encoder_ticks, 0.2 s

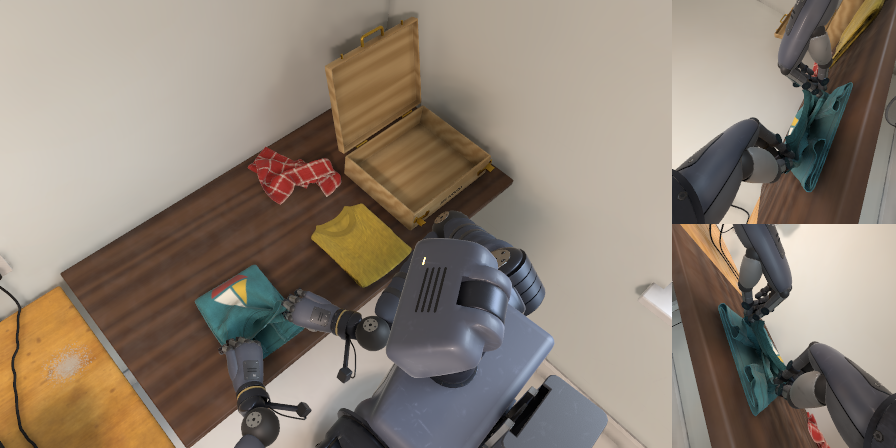R joints 42 34 -98 127 -38 -80 65, 428 -31 42, 68 -7 -73, 64 55 54, 0, tips 13 42 124, 21 52 126, 2 49 125, -12 46 121, -28 49 109. L joints 11 54 -58 130 -34 -38 51, 441 115 42, 67 -7 -74, -53 66 -54, 0, tips 15 -46 123, 23 -56 127, 5 -44 123, -13 -47 121, -28 -49 109. Torso joints 635. Base. Camera -22 365 1266, 36 -44 -82, -73 -68 4
2531,2439,928,3491,1618,1136,2782,0,13,42,124,21,52,126,2,49,125,-12,46,121,-28,49,109,2170,2659,1390,3525,1656,1616,2633,0,15,-46,123,23,-56,127,5,-44,123,-13,-47,121,-28,-49,109,635,0,0,2048

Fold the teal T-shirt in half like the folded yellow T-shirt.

2529,2442,926,3497,1614,1133,2781,0,17,61,115,20,44,122,4,48,123,-13,53,122,-30,56,110,2165,2662,1392,3531,1652,1614,2635,0,17,-60,115,20,-44,121,4,-48,122,-13,-55,122,-30,-56,110,635,0,0,2048
